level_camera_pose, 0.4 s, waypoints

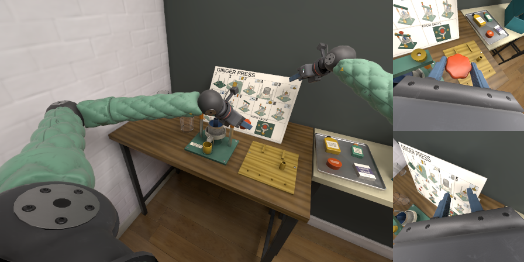R 464 291 823, -19 60 77, 97 -1 24, 39. L 196 409 628, 72 61 33, 42 0 -91, 55. Base. Head 41 35. Camera 610, 0 58 81, 100 0 0
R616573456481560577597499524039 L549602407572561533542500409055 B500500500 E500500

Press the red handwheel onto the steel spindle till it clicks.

R616573456481560578597499524039 L533589418564561547559499419042
